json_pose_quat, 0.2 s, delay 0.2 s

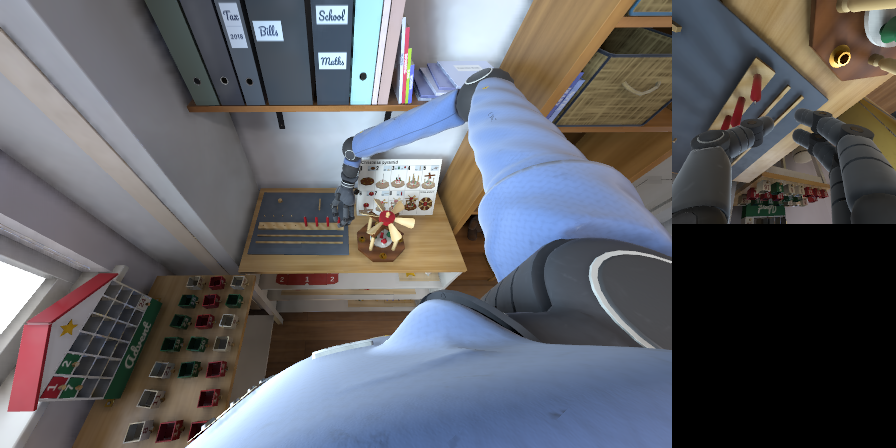R 723 -307 122, -23 30 -93, -96 -24 16, 25, tips 0 -25 176, 15 23 178, -15 23 178. Base. Head -23 53. Camera 127 -37 976, 55 -23 -80, -39 -92 0
{"arm": {"position": [0.723, -0.307, 0.122], "rotation": [0.046, -0.765, 0.614, 0.188], "gripper": 0.025, "thumb": [0.000, -0.025, 0.176], "index": [0.015, 0.023, 0.178], "middle": [-0.015, 0.023, 0.178]}, "base": [0.000, 0.000, 0.000], "head": [-0.403, 0.926]}

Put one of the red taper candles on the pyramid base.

{"arm": {"position": [0.755, -0.336, 0.094], "rotation": [0.137, -0.838, 0.483, 0.213], "gripper": 0.026, "thumb": [0.000, -0.025, 0.177]}, "head": [-0.401, 0.925]}
